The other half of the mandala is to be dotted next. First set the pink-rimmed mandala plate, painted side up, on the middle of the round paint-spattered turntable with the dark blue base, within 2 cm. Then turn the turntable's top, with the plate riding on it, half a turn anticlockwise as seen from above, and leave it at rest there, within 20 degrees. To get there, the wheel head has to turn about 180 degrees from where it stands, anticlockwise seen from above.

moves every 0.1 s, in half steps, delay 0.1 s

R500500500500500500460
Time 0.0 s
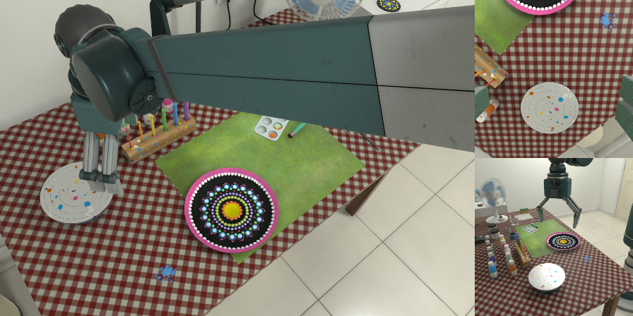C555 R456669367500600500487500401164e547514265

R511502500497502501460
R525506503493506506460
R550512507489514510500
R573518509484520515460
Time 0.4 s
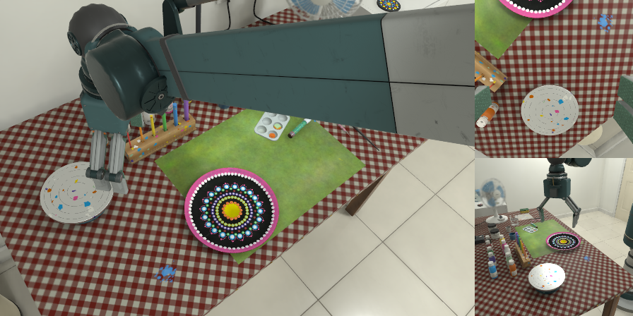C555 R460670368497600497484496401152e548514266

R586524508481522518460
R588526509478524519460
R587530511477524518460
R589534512477524516460
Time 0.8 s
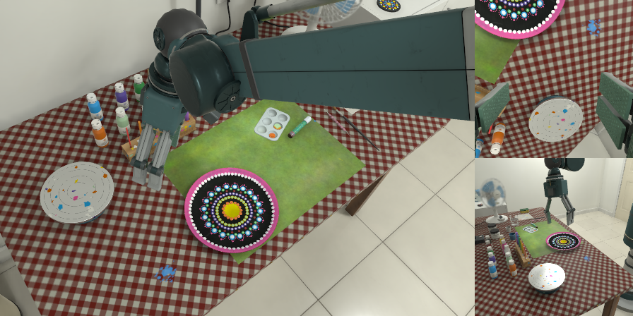C555 R479676370481597484468479407113e558513270

R587536511480524515460
R585536510477522516460
R585536510477522516460
R587540511478522514460
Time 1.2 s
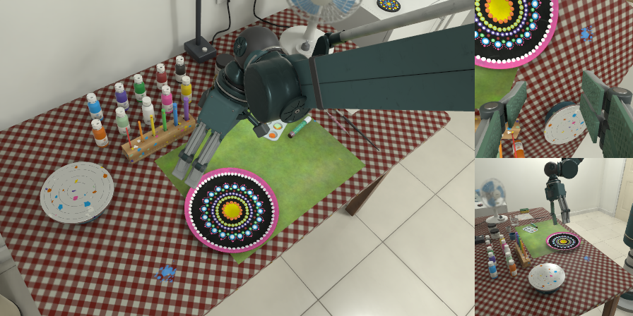C555 R498684372463589474457459420067e568515280

R585540510478522514463
R585542512478522514500
R584542509477522516500
R583544511477524516500
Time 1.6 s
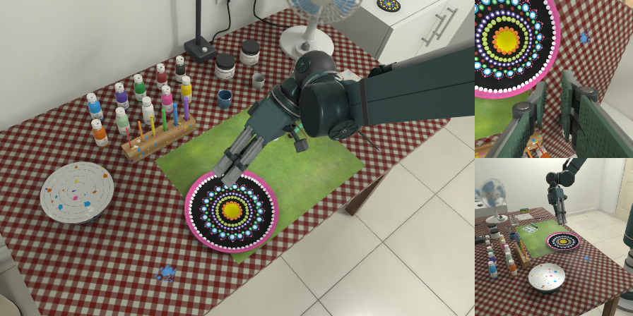C555 R517692374446578469451441436020e578521293

R582544513478522514500
R583544511478520514500
R583546511478522514500
R583548511478522514500
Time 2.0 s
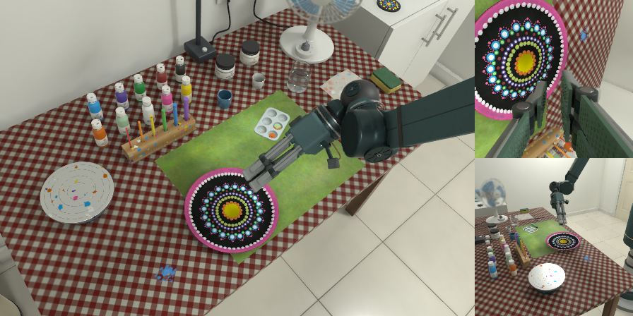C555 R536702376430564470450425457020e591532307

R581548510477522516500
R580548512477522516500
R576544510480518515500
R568542509482516511500
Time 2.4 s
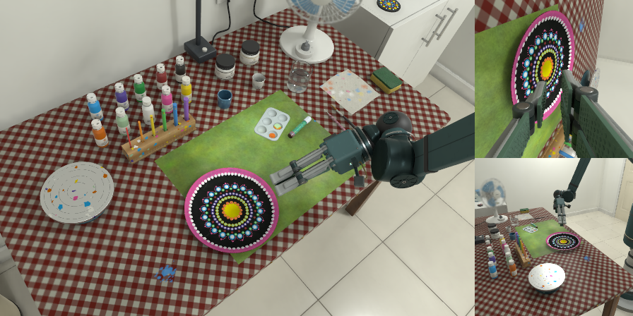C555 R554712378416548475456413479020e607546321

R551532508485512509500
R531520505491508505500
R513510501
R504504502
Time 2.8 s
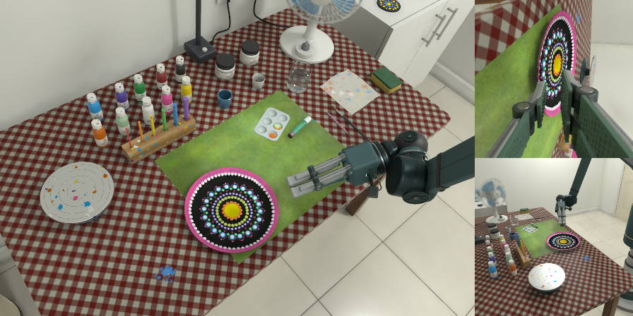C555 R564718380411540479461408491020e619557329

hold
hold
R498502499
R497510503500498500500
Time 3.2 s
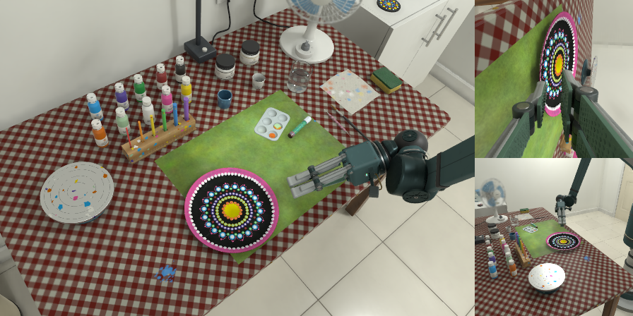C555 R564718380411541479460409490020e619558329

R493522506500494500500
R483532508498492499500
R471538506498490499500
R464532501
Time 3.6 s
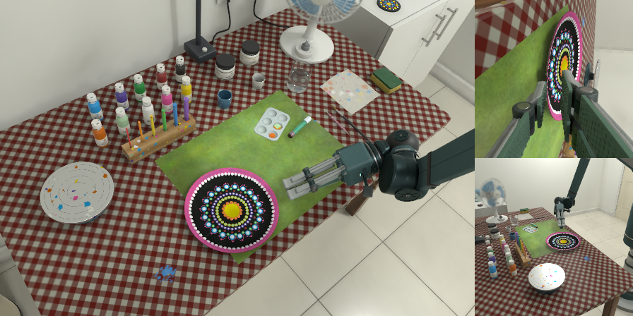C555 R561724381412541474461409489020e617562332

R462520496
R467510491
R471506491
R481502494
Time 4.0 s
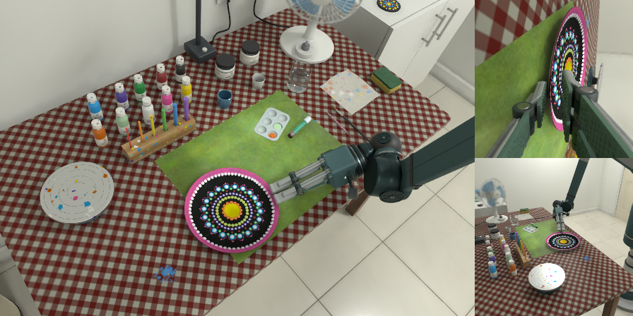C555 R553728380413541472461409489020e612567336

R488502497
R495500498
hold
R500500500500500500479
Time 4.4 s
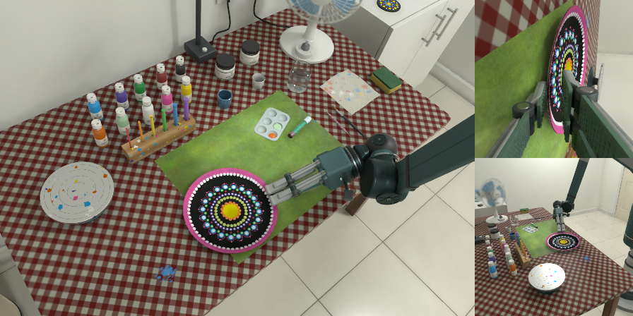C555 R551728379413541473461409489020e610566336

hold
hold
hold
hold
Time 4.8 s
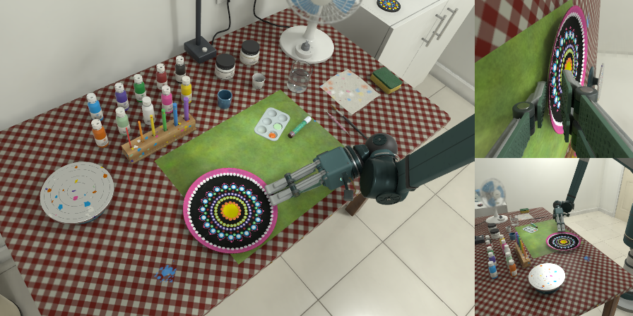C555 R551728379413541473461409489013e610566336

hold
hold
hold
hold
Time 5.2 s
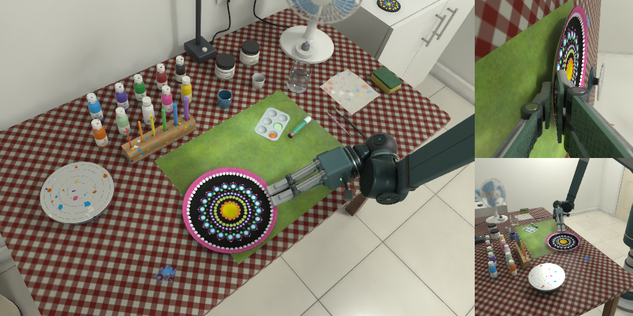C555 R551728379413541473460409488004e610566336

R500492500
R498484499
R491468500
R482454501
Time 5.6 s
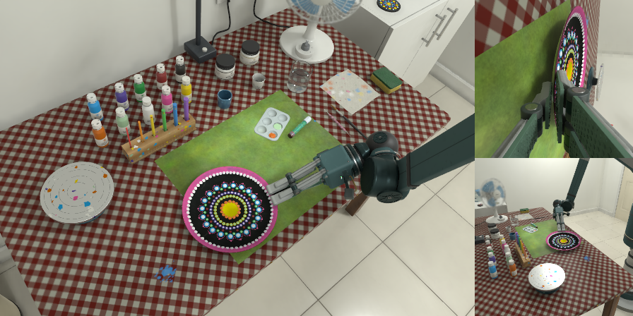C555 R550726379413542473460409488004e610565335

R467442500
R453438503500500504500
R451452502
R460470502
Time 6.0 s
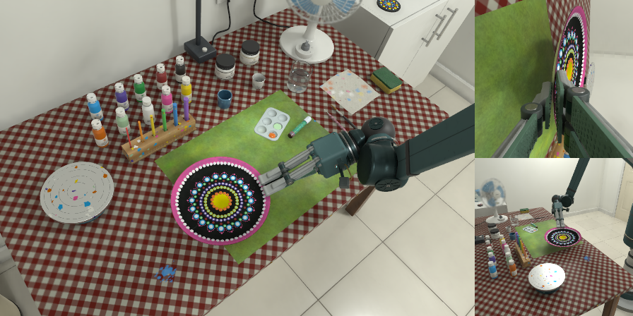C555 R542714380414543472459410488004e604554328

R479484502
hold
hold
hold
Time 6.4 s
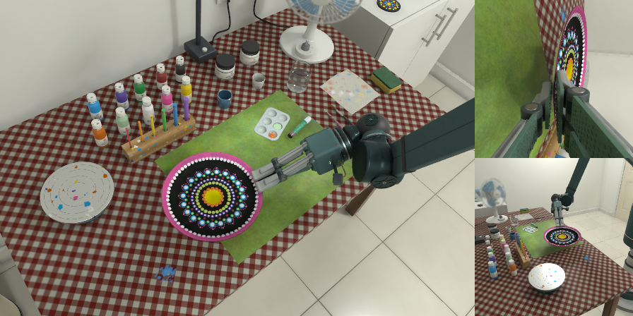C555 R538711380413541472460409488004e601552326

R500500500
hold
hold
hold
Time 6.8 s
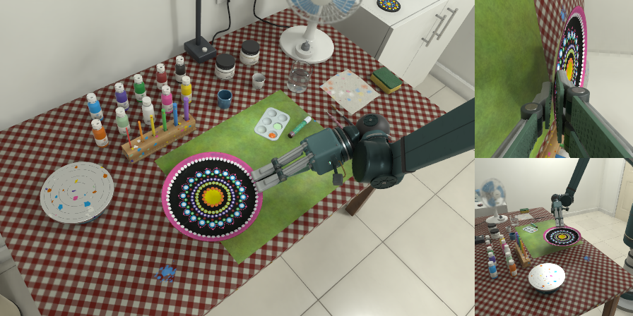C555 R538711380413541472460409488004e601552326

R500500500498500504500
hold
R493496497
R478492490499502502500
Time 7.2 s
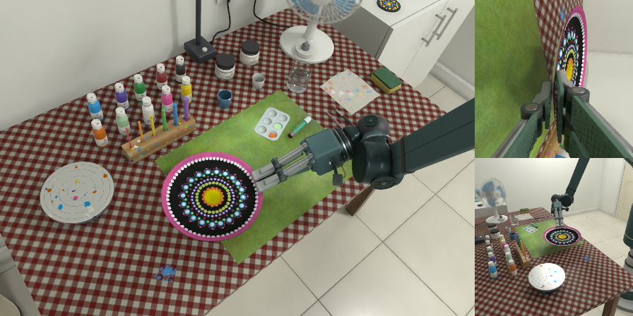C555 R538711380413540472461409488004e601553327

R453488483499506502500
R427484478501508503500
R408484476501510503500
R402488480499510502500
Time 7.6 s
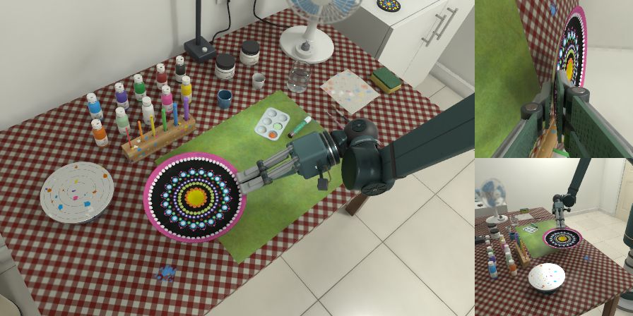C555 R525708376412541477460409490004e596549324

R400490483498510504500
R398492487500510504500
R397496491500510504500
R396498492500510504500
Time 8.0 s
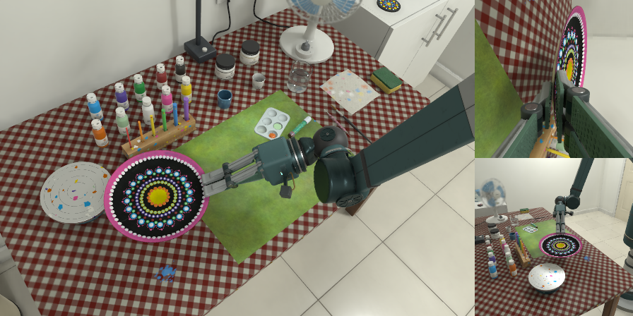C555 R502706372410541484460409493004e582545320

R397498495501510503500
R398498498499510502500
R398500502498510504500
R397502504500510504500
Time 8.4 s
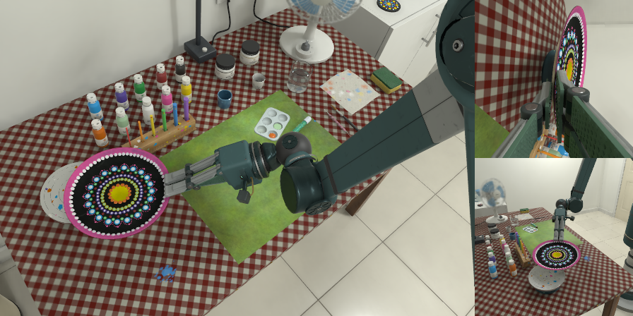C555 R479706371409541490459409497004e568544316

R401504506500510504500
R408506509501510503500
R431506511501508503500
R457504507500506504500
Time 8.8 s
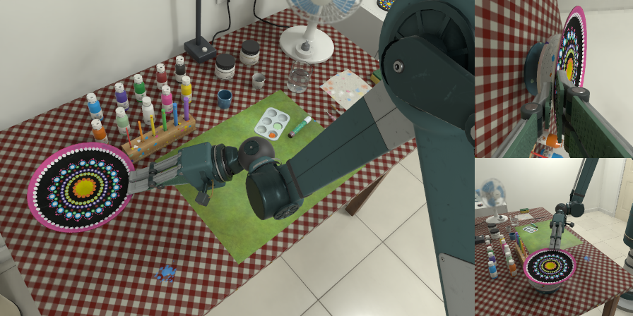C555 R458708373409541497459409500004e555546314

R480500504
R492500503
hold
hold
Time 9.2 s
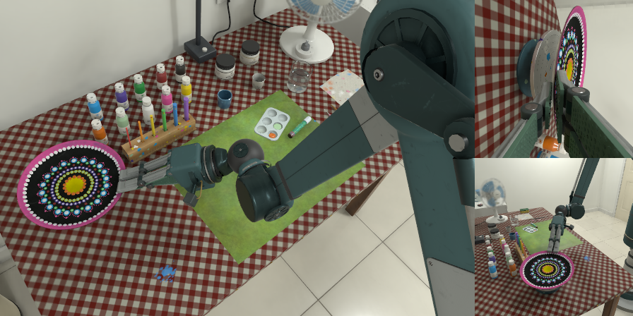C555 R454708374408540498460408500004e551548313

hold
hold
hold
hold
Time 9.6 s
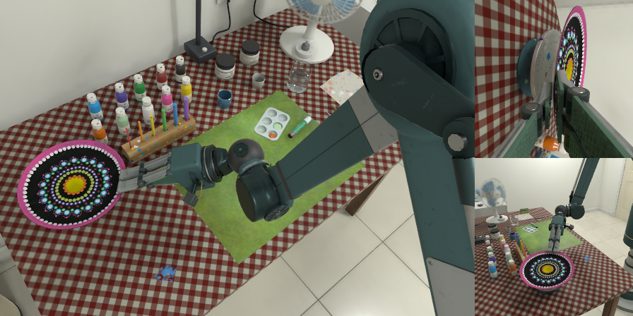C555 R454708374408540498460408500004e551548313

hold
hold
R499506502502500501500
R498514504
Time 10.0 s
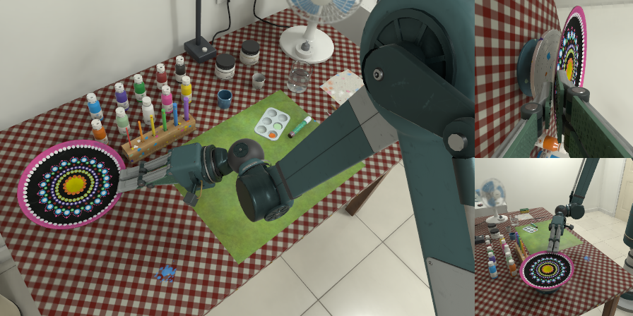C555 R454708374408540498460408500004e551548313

R498520504
R498524504
R498522504502500501500
R499518502
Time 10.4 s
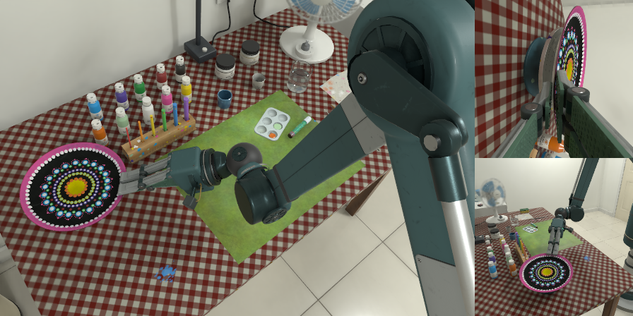C555 R453713375408540499460408499004e549551316

R500512500
R500508500499500497522
hold
hold
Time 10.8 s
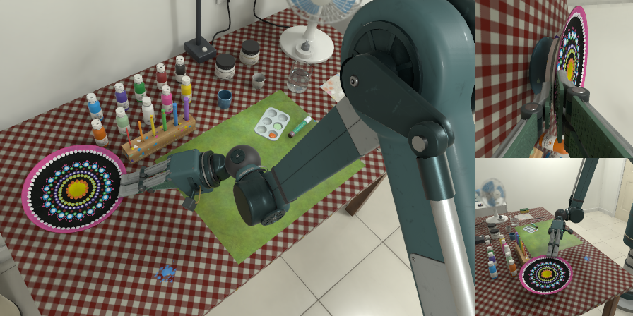C555 R453716375409541499459409499004e549553317

hold
hold
hold
hold
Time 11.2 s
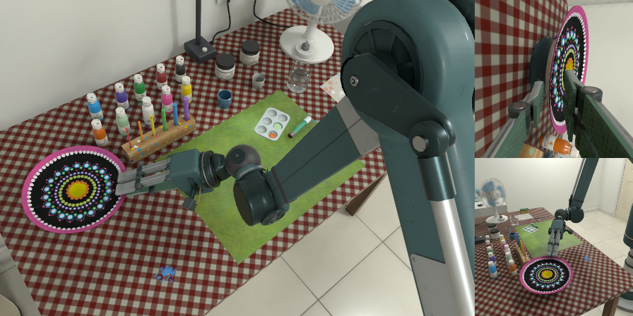C555 R453716375409541499459409499028e549553317

hold
hold
R508500501
R520498500
